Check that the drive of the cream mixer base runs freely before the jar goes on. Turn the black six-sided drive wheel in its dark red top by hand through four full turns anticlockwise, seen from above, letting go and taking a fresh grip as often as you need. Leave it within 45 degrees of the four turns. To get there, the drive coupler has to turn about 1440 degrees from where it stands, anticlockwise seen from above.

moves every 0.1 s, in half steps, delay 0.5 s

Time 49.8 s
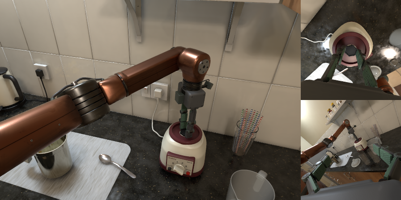C532 R563584241480507598592536516138e531623116 L538626396500600500528500404040e463570354

L500488500500508500500
L499472498500522500500e497496499
L496452498500538500500
L495440496500550500500
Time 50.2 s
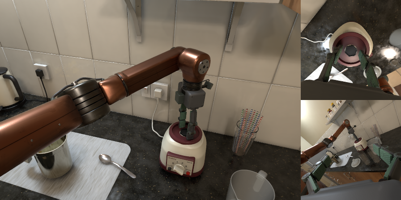C532 R563584241480507598592536516138e531623116 L538626396500600500528500404063e463570354

L493432493503560498500
L491428489507568496500
L486428485513574491500
L480432480523578488500
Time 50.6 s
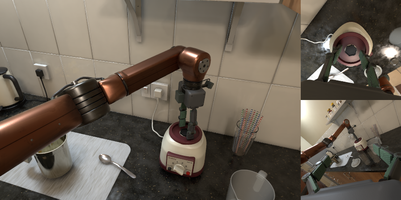C532 R563584241480507598592536516138e531623116 L539624396500600500524500403063e463569354

L475438476534580483500
L471446469546580480500
L468452466557578478500
L464460462569574477500e338494511
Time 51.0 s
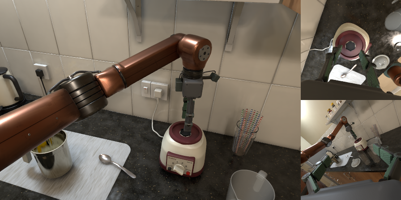C532 R563584241480507598592536516138e531623116 L538613395501600502490502400063e461566356

L461468458576566478500
L460478457579558478500
L465484456575548483500
L469490458568540487500
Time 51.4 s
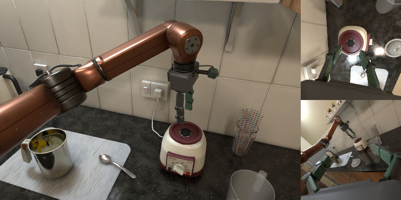C532 R563584241480507598592536516138e531624116 L534603392512598514452518414063e444565361

L478492466550528492500
L487496480528516496500
hold
L500500500
